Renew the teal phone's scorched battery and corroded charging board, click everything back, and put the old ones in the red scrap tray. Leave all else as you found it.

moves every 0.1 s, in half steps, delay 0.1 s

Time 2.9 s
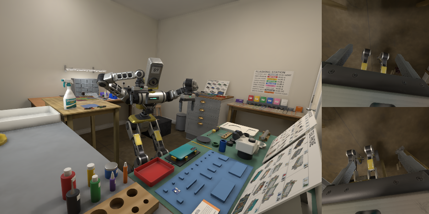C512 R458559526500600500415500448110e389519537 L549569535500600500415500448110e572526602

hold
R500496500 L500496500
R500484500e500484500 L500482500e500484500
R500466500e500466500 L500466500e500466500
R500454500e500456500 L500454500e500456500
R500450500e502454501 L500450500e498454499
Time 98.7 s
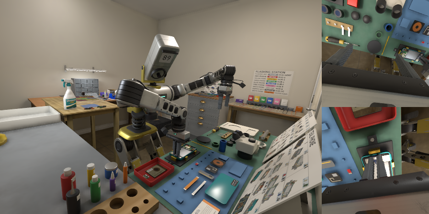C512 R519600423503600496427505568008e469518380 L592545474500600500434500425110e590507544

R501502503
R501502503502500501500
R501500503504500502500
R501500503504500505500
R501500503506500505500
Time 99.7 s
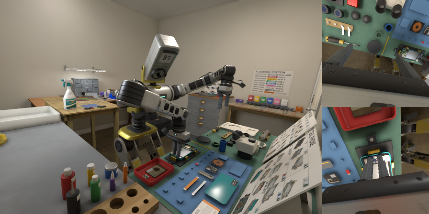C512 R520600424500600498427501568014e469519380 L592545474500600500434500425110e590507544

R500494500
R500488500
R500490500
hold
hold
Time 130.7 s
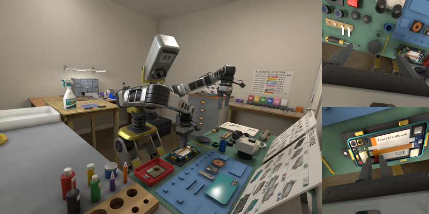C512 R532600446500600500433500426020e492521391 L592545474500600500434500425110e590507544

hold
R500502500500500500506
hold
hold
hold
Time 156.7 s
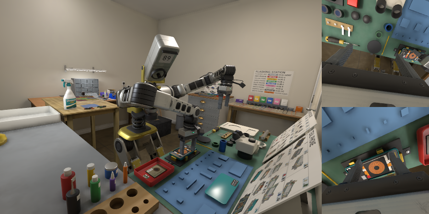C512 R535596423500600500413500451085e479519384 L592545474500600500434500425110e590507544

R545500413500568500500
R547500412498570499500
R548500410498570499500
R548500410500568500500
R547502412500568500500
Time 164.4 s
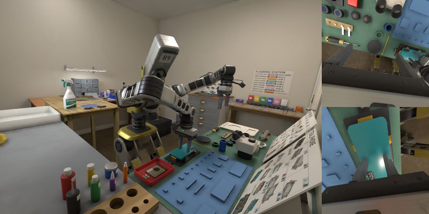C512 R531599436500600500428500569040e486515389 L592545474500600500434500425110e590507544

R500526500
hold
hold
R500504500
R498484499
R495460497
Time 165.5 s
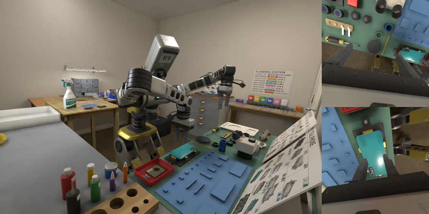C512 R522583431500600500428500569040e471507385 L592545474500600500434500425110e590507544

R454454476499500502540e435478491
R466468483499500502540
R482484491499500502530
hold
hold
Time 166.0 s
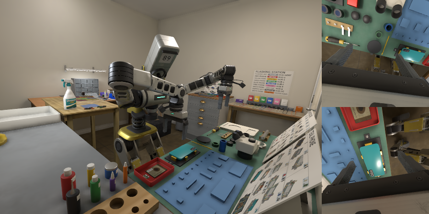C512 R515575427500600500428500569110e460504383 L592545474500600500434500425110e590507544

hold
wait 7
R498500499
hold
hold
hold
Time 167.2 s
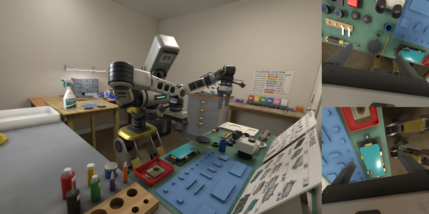C512 R515575427500600500428500569110e460504383 L592545474500600500434500425110e590507544

hold
hold
hold
hold
hold
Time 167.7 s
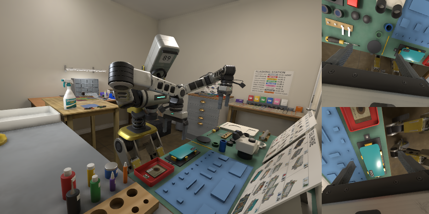C512 R515575427500600500428500569110e460504383 L592545474500600500434500425110e590507544

done
